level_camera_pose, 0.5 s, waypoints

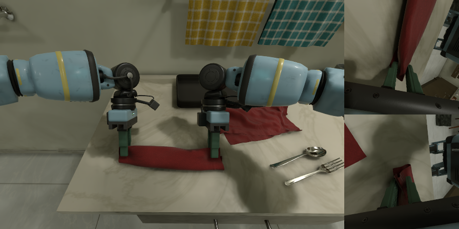R 118 378 227, 1 79 -61, -1 -61 -79, 20. L -136 378 232, 0 79 -62, 0 -62 -79, 19. Base. Head 0 45. Camera 1203, 0 71 71, 100 0 0
R530594307501579439499439421020 L466594308500579438500438421019 B500500500 E500500

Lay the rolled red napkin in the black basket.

R530589311501584446499446416036 L466589312499584446500446416036
